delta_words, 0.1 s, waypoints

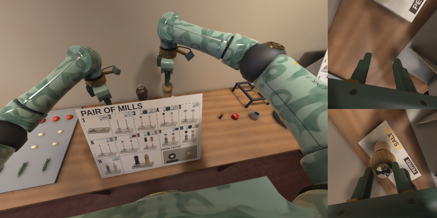R 18 337 451, 0 100 0, -13 0 -99, 36. L -249 393 353, 1 100 0, 52 0 -85, 41. Base. Head -9 51. Camera 545, 0 77 63, 100 0 0

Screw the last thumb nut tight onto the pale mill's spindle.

R right 0 ccw 36 L right 1 up 1 tipaway 0 B500500500 E500500
